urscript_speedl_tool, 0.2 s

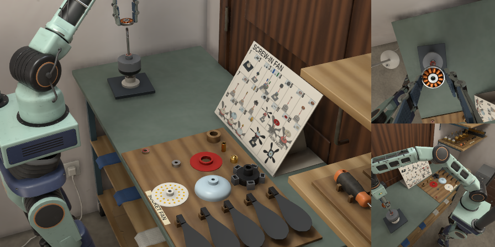R -227 824 1993, 1 100 -1, 90 -1 44, 54. Base. Camera 1122, 0 54 84, 100 1 0

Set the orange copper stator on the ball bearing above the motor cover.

speedl(in_tool([0.004, 0.002, 0.037, 0.00, 0.00, 0.00]), a=5)
rq_move(172)
set_base([0.000, 0.000, 0.00])
